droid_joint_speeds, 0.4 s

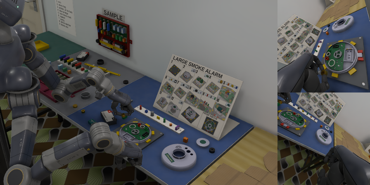R joints 93 59 -68 101 75 -80 -22, 423 -413 115, 0 0 -100, 94 34 0, 11, tips 17 28 106, 17 65 108, 6 43 74, -10 40 66, -21 39 60. L joints 3 32 -45 100 6 -86 27, 488 -20 60, 5 -1 -100, -95 32 -5, 5, tips 17 -33 106, 18 -60 108, 7 -45 62, -10 -42 56, -22 -42 51. Torso joints 551. Base. Camera 209 -1402 1070, 21 82 -53, 97 -25 -1

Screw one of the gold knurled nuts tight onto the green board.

[0.00, 0.00, 0.00, 0.01, 0.00, 0.00, 0.01, 0.88, 0.000, 0.000, 0.000, 0.000, 0.000, 0.000, 0.000, 0.000, 0.000, 0.000, 0.000, 0.000, 0.000, 0.000, 0.000, -0.28, 0.05, -0.05, -0.31, -0.13, 0.19, 0.26, 1.00, 0.000, 0.000, 0.000, 0.000, 0.000, 0.000, 0.000, 0.000, 0.000, 0.000, 0.000, 0.000, 0.000, 0.000, 0.000, 0.000, 0.000, 0.000, 0.000]
